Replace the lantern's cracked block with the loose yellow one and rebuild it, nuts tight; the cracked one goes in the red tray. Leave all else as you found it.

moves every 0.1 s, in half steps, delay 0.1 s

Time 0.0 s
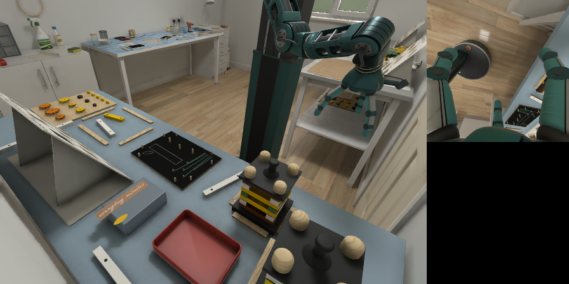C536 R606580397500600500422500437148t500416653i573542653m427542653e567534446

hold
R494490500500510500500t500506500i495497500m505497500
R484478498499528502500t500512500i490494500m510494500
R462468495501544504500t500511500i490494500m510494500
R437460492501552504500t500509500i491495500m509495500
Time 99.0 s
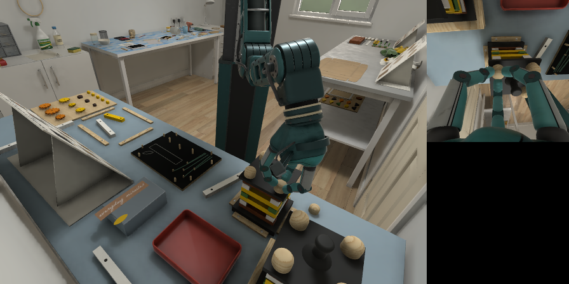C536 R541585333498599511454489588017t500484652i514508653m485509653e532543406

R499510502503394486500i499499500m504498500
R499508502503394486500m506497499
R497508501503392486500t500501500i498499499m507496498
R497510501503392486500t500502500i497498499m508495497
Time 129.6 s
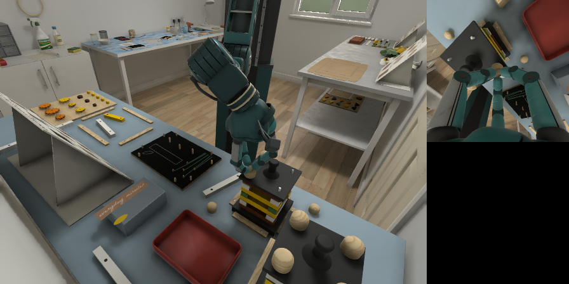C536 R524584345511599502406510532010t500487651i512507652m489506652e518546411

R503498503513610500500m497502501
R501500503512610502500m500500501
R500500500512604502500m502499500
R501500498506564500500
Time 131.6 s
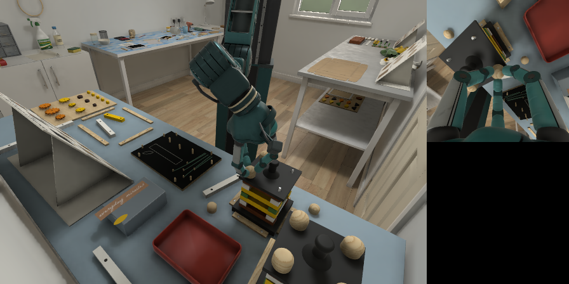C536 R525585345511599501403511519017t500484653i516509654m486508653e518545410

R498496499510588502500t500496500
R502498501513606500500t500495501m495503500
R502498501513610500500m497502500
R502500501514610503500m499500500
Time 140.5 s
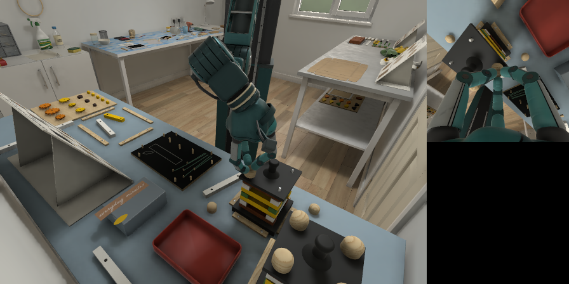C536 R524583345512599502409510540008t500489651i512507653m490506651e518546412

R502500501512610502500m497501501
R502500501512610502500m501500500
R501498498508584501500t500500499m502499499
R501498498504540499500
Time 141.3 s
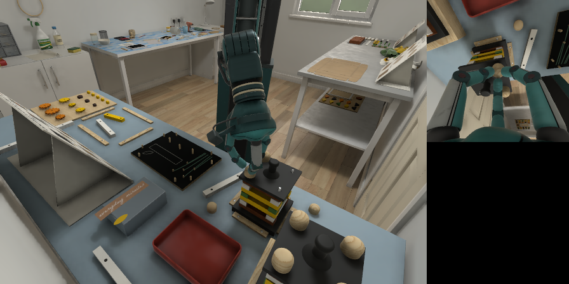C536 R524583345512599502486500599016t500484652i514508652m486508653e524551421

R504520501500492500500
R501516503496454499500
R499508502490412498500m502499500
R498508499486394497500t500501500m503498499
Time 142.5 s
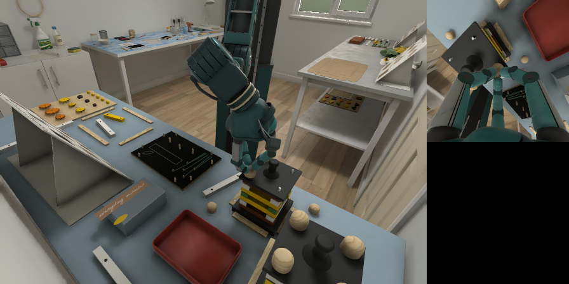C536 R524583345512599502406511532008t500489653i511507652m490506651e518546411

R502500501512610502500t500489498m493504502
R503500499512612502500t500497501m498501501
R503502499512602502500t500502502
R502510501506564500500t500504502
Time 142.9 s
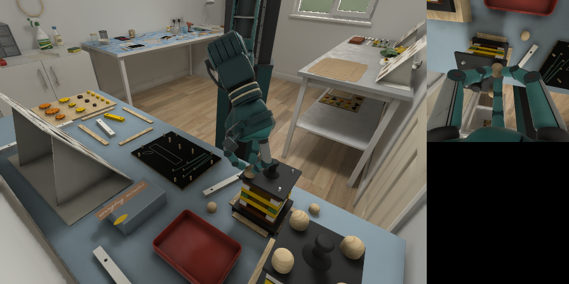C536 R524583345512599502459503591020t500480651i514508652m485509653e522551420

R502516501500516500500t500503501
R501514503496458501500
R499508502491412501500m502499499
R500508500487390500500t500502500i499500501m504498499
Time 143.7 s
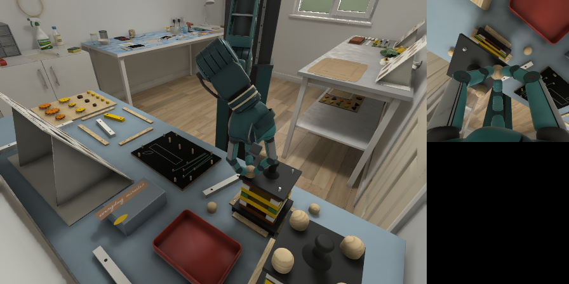C536 R525585345512599501412510546018t500483653i515508653m485509653e519547414

R496488499498482499500
R496488499506540500500t500500501i498499498m499500500
R500494500511586500500m497502501
R502500501513606500500t500496502m493504502
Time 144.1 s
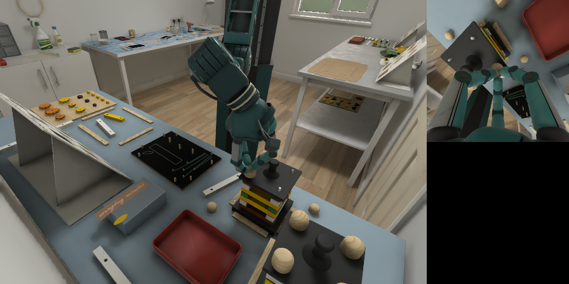C536 R524583345512599502406510532009t500488650i512507653m490506651e518545411

R502500501512610502500i501501500m497502501
R502500501514610503500m500500501
R502500501512602502500m502499500
R502510501506564502500
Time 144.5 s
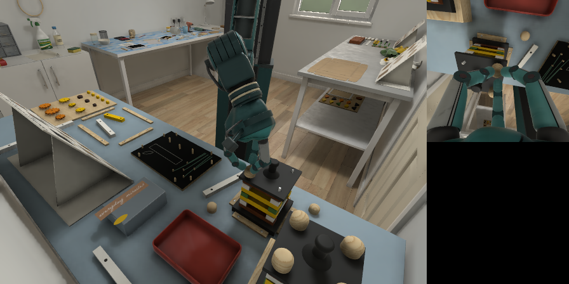C536 R524583345512599502449504586016t500484652i513508652m484509653e522550420

R504518501500516500500
R502514501496458501500
R500510500492412499500m501499499
R500508500488390498500i501500501m503498498
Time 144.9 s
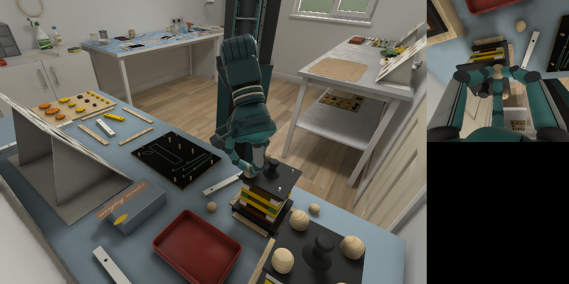C536 R525585345512599501481501598016t500484652i514508652m485509653e524551422

R498506499486386497500t500502500m504498498
R498506499486386497500t500503500m506497498
R498504499488394498500t500504500i498499501m507496498
R498494499492432497500t500505499i497498500m508496498
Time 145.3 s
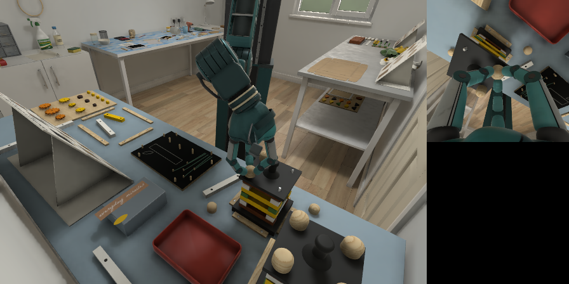C536 R525585345511599501412510546018t500483653i515509653m485509652e519547414

R496488499499482497500
R496490499506540500500t500501499i498499498m500500499
R498494499510586502500t500499498i500500498m498501500
R502498501513606500500m494503501
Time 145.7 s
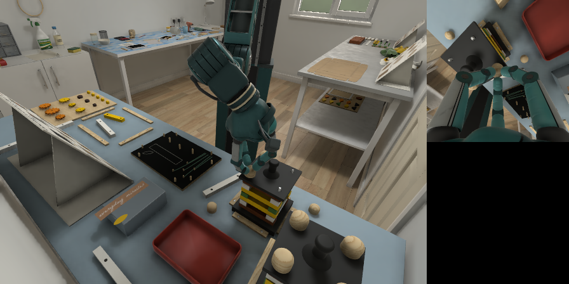C536 R524583345511599502406510532011t500486653i513507653m489506652e518545411

R503498503513608500500t500499500i501501500m497502501
R501500503512610502500m499500501
R502500501512604502500m501499500
R501500498506564500500
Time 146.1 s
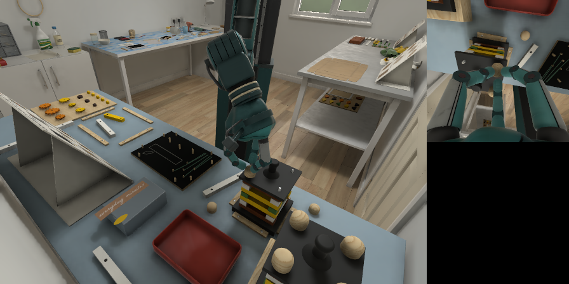C536 R524583345512599502458503591016t500484652i514508652m485509653e522551420

R501500498502522501500
hold
hold
R502510501
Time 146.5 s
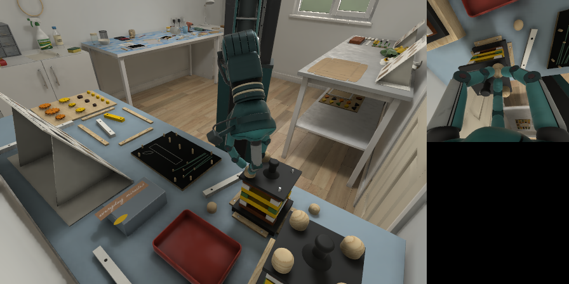C536 R524583345512599501487500599016t500484652i514508652m486508653e524551422

R504518501500492500500
R503516503496454501500
R499510502490412498500m501499500
R498508499488392498500m503499499
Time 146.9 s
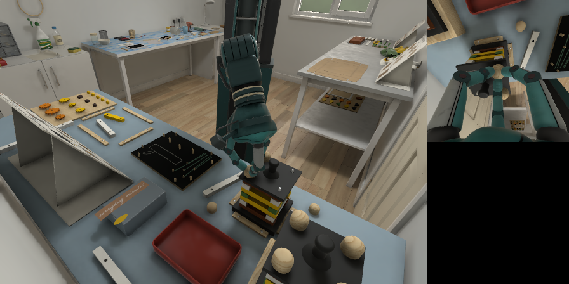C536 R525585345512599502473502596017t500484653i514508652m485509653e524551422

R498506499488388498500t500502500i499500501m504498499
R500506500486388497500t500503500m505497499
R500504500489394496500t500504499m506497498
R498496499492434497500t500505498i497499500m507496498
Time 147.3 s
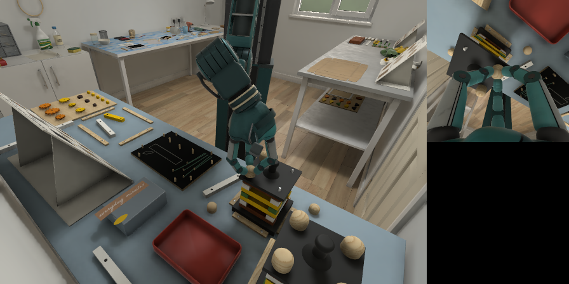C536 R525585345511599501412510546018t500483653i515508653m485509653e519547414

R496488499498482499500
R496488499506540500500t500501499i498499498m500500499
R498496499513588500500
R501500503513608500500m495503500
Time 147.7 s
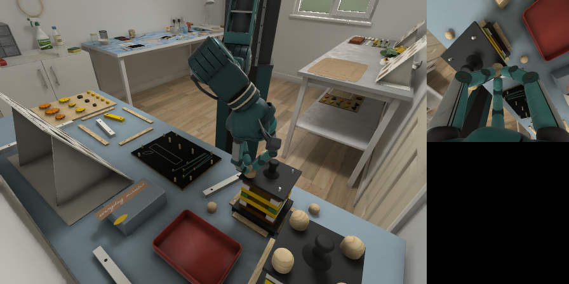C536 R524583345512599502406511531010t500487652i513507653m489506652e518545411

R502498501512610502500i501501500m498501500
R502500501512610502500m499500501
R503502499512602502500
R503510499508564503500t500499500
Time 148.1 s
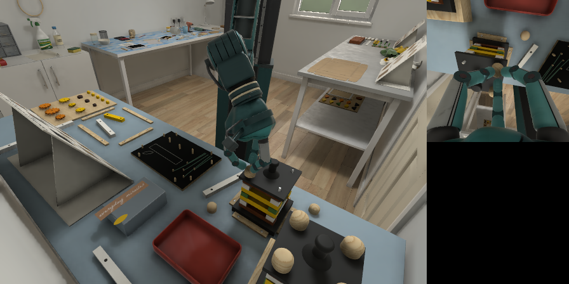C536 R524583345512599502459503591015t500485652i513508652m486508652e522551420

R503516499502516501500
R501516503496458501500
R499508502490412498500i500500501m502499500
R500506500488392498500m504498498
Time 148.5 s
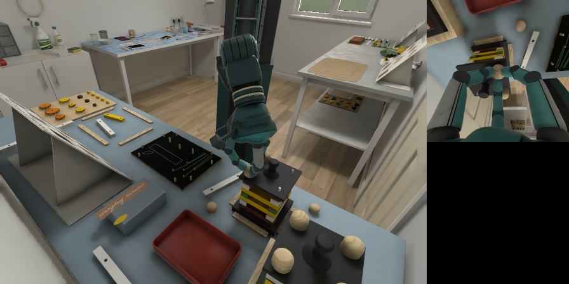C536 R525585345512599502480501598017t500484652i514508652m485509653e524551422

R500506500486386497500t500502501m505497498
R500506500486386497500t500504500m507496497
R500504500488394498500t500506500i498499500m508496497
R498496499492432497500t500507498i496498499m508495496
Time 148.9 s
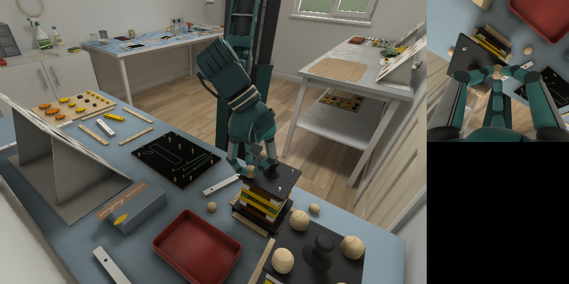C536 R525585345511599501412509546018t500483654i515509653m485509653e519547414

R496488499499482497500
R496490499506540500500
R498494499511586500500t500499498i501500499m498501501
R502498501513606500500t500493499m493504504
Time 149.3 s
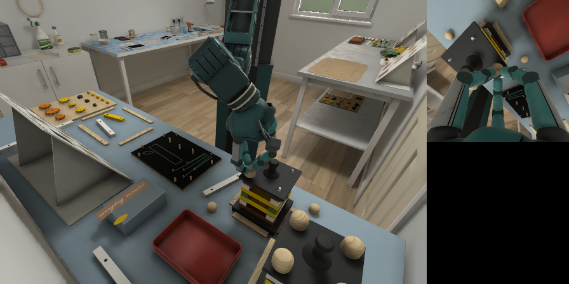C536 R524583345511599502406510532009t500488652i512507653m490506651e518545411

R503500503512610502500t500494500i502501500m494504503
R502500501512610502500t500498501m498501501
R503502499512602502500t500501501
R503510499506564500500
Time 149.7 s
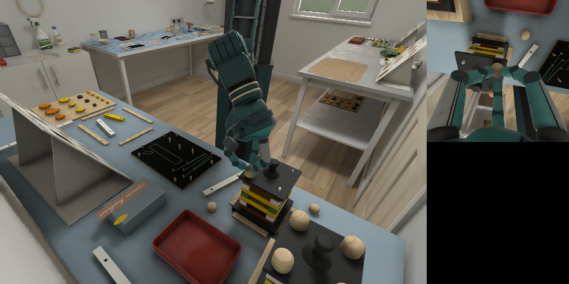C536 R524583345512599502459503591017t500482652i513508652m485509653e522551420

R502516501500516500500m501499499
R501514503496458501500
R499508502491412501500m502499499
R500508500488390498500t500501500m504498498
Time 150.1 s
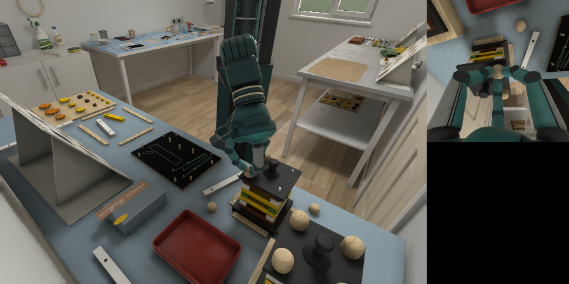C536 R525585345512599501473502596017t500483652i514508652m485509653e524551422

R501506498486386497500t500502500m505497498
R500506500486386497500t500504500i500500501m507496498
R500504500488394498500t500505499i499499501m508496498
R498496499492432497500t500507498m508495498
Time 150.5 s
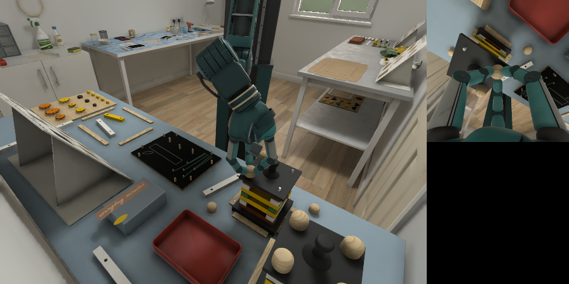C536 R525585345511599501412509546018t500483653i514508653m485509652e519547414

R498488499499480497500
R498490499506540500500
R498494499511586500500t500498499i500500498m498501499
R502498501513606500500i500500499m494504500
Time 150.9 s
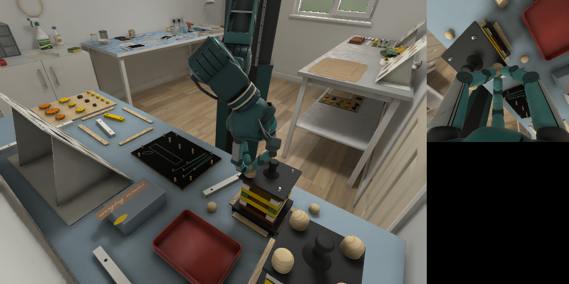C536 R524583345511599502406510532010t500489652i513508654m489506652e518546411

R502500501512610502500t500496501m491505500
R502500501514610503500m497502501
R502500501512602502500m501500500
R501500498506564500500
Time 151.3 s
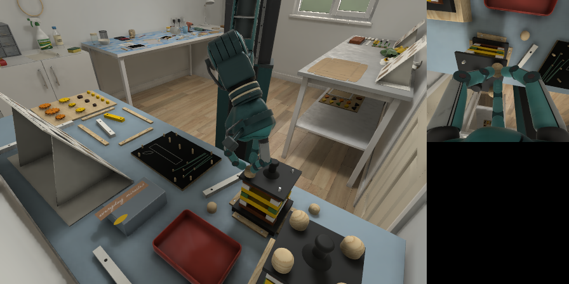C536 R524583345512599502458503591017t500484652i514508652m483510652e522550420

R501500498502524501500m502499500
hold
Rm501499500
hold
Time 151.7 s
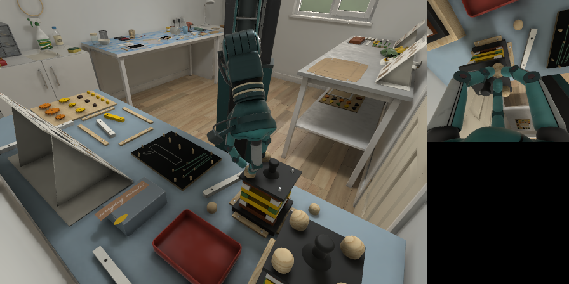C536 R524583345512599502487500599016t500484652i514508652m485508652e524551421

R502510501
R504518501498492499500
R501516503494454498500
R499510502490412498500m501500501
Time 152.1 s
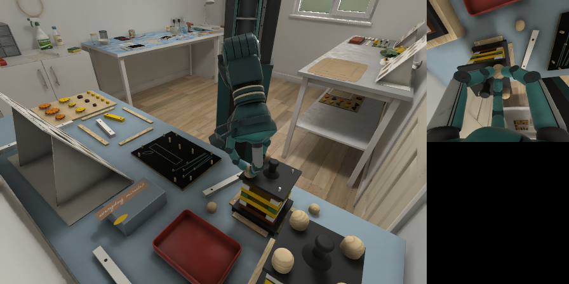C536 R525584345512599501480501598016t500484653i514508652m486508652e524552422

R500508500488392498500
R501508498488388498500m503498500
R500506500488388498500t500503499i500500501m505497499
R500504500488396498500t500504499m506496498
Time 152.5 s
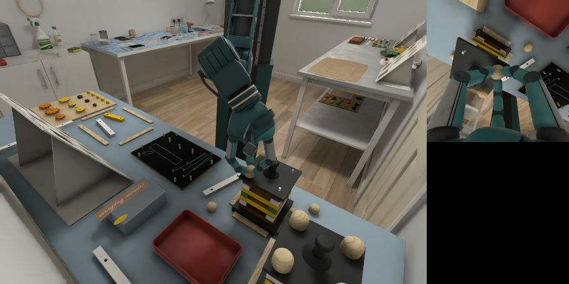C536 R525585345511599501417509555018t500483653i514508653m484509653e520549416

R500496500492432497500t500505498m508496497
R498488499499482497500
R496490499506542500500t500501500i498499499m500500499
R498494499512588502500m498501499
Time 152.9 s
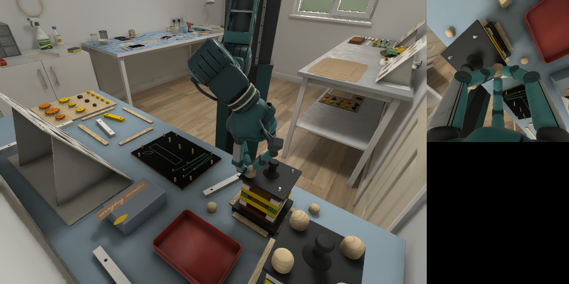C536 R525583345512599501403512520013t500486652i515508654m488507653e517545409

R501498503512606502500t500497501i500500499m495503500
R502500501512608502500m497501500
R502500501512610502500t500499500m499500501
R502502501512604502500
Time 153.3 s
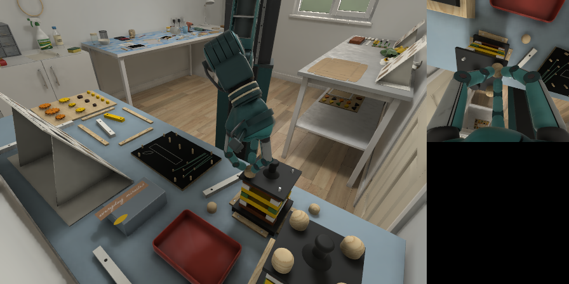C536 R524583345512599502441505580016t500484653i514508652m485509652e521550418

R503510499506564500500
R503516499500516500500
R501514503496458501500
R499510502491412501500m502499500
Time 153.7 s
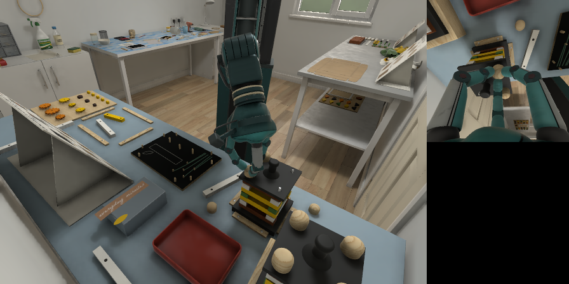C536 R525584345512599501481501598017t500484653i514508652m485509653e524552422

R500508500488390498500m504498499
R500506500486388497500t500503499i499499501m506497498
R498504499486386497500t500504498i498499501m507496497
R498502499488394498500t500506497i497498500m509495496
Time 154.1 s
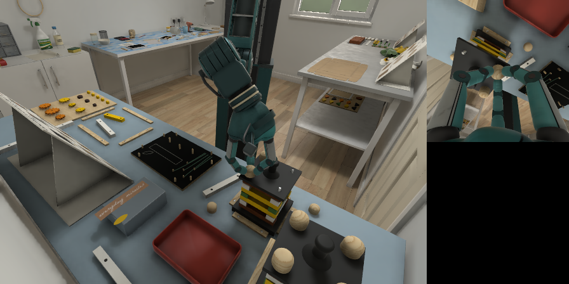C536 R525585345511599501417509555018t500482653i515509653m485509653e520549416

R498494499492432497500t500507497i495497499m509495496
R496486499499482497500
R496488499506540500500
R498496499511586500500t500496502i501501498m496502501
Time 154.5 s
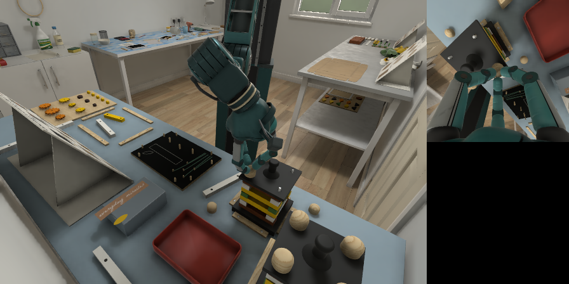C536 R524583345512599502404511525008t500488651i512507653m490506651e517545410

R502500501513606500500i503502499m492504503
R504498501512610502500t500496502i503502500m491505504
R504498501512610502500m496502502
R502502501512602502500m500500501
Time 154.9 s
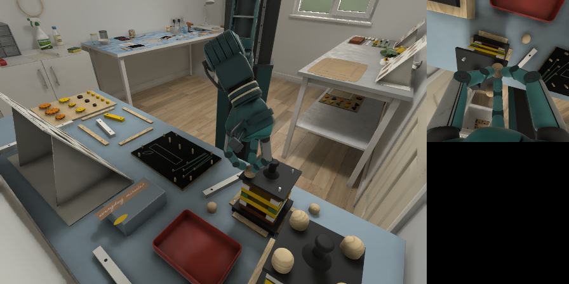C536 R524583345512599502449504586016t500484653i514508652m485509653e521550418

R503510499506564500500m502499499
R503518499500516500500
R501516503496458501500
R499508502491412501500m502499499
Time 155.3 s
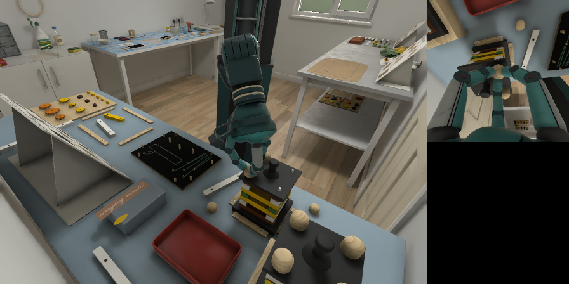C536 R525585345512599501480501598017t500484653i514508652m485509653e524552422

R500506500488392498500m504498499
R498506499488388498500t500502499m505497499
R498506499486386497500t500503498i499499501m506497498
R500504500486392497500t500505497m507496498
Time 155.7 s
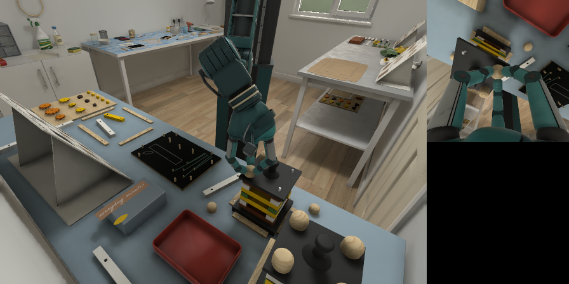C536 R525585345511599502417508556017t500483653i514508652m485509653e520549416

R498496499492432497500t500506497i498499501
R496488499499482497500
R496490499506540500500t500499501i498499498m499500499
R498494499511586500500t500496503m497502500
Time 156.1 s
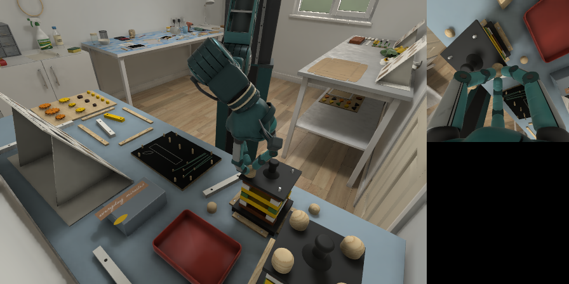C536 R524583345512599501404511524010t500488650i513508654m489506652e517545410

R502498501513606500500t500496502m494504501
R504498501512610502500i501501500m497502501
R502500501514610503500m500500501
R502500501512602502500m502499500
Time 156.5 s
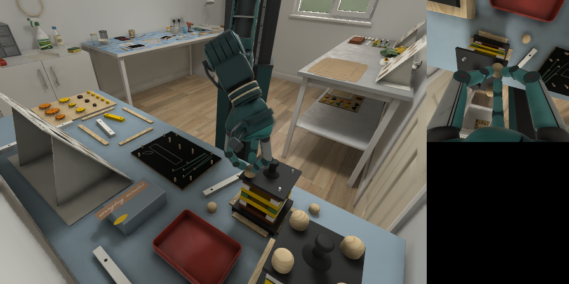C536 R524583345512599502450504586017t500484653i513508652m484509653e521550418

R501500498506564500500
hold
hold
hold
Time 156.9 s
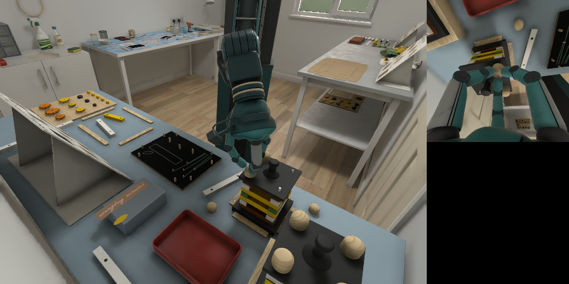C536 R524583345513599501486500599016t500484653i514508652m486508653e524551421

hold
R502510501
R504518501500494500500
R502516501496458501500
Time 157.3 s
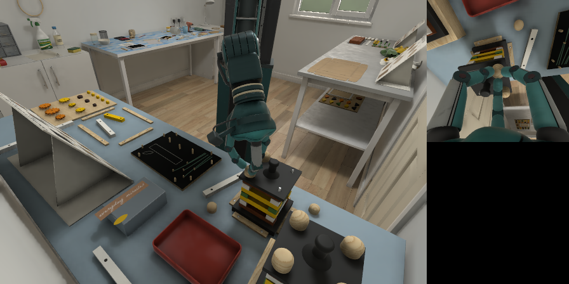C536 R525584345513599501485500599015t500484653i514508652m486508652e524551422

R499510502491420501500
R498506499488402498500t500501500i500500501
R498506499489398496500t500503500m503498499
R498506499488398498500t500504499
